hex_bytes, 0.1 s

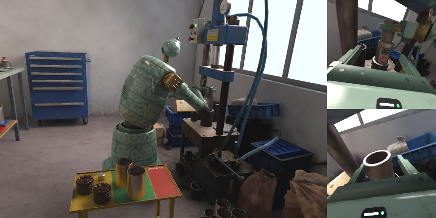R 434 360 1921, 76 10 65, 65 0 -76, 87. L 279 422 1970, 98 -4 -18, -18 0 -98, 108. Base. Camera 1141, 1 28 96, 100 -5 0

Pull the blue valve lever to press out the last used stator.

800800800800800800361800800800800800800052800800800
